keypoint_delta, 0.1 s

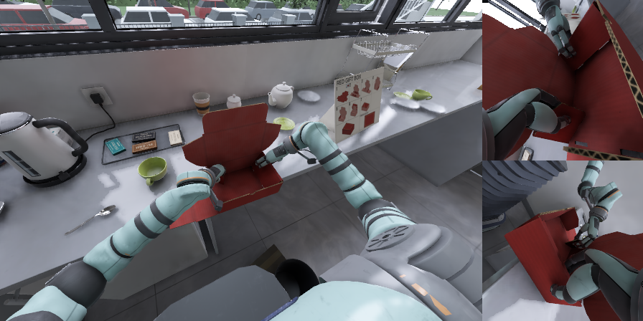R 123 476 415, -17 93 33, -92 -3 -38, 27, tips 13 27 103, 18 67 106, 4 68 105. L -65 491 348, -12 95 30, -47 21 -86, 0, tips 15 -41 102, 19 -51 104, 4 -51 104. Base. Head -25 42. Camera 1380, 4 74 67, 100 -5 0

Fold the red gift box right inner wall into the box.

R501499501496501498505501502t500501500i500494499m500499500 L501505501499500499499500499t508482490i498518491m500504499
